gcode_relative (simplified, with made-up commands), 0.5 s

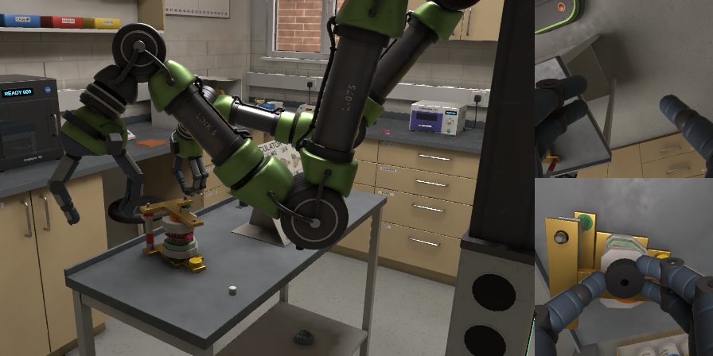R 642 -11 193, -6 -3 -100, -99 12 6, 23, tips 0 -22 145, 12 18 146, -12 19 147. L 388 459 333, 0 0 -100, 40 91 0, 60, tips 0 39 145, 12 -38 146, -12 -38 147. Base. Camera -182 883 590, 52 -80 -29, -83 -55 2

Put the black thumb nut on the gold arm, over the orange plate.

T1 G91 G1 X-0.1 Y32.9 Z0.6 A0.9 B-1.3 C1.8 S8.2
T2 G91 G1 X0.1 Y0.1 Z-0.1 A0.0 B0.0 C0.0 S60.3
